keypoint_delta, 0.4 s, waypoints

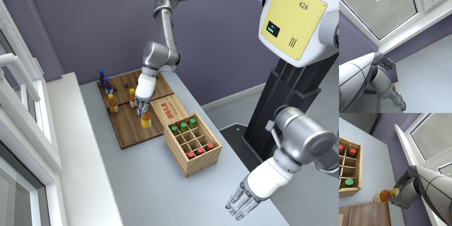R -99 725 642, -18 98 4, -23 0 -97, 9, tips 16 33 134, 17 67 135, 7 48 68, -11 46 61. L 216 632 245, 0 100 0, 81 0 58, 104, tips 9 10 133, 25 -112 135, 7 -113 135, -11 -113 131. Base. Camera 964, 0 76 65, 100 0 0

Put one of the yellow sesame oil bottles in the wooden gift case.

R583453466496499483509500498t501516495i502485495m500500500r499501499 L500500500500500500500500500 B500500500
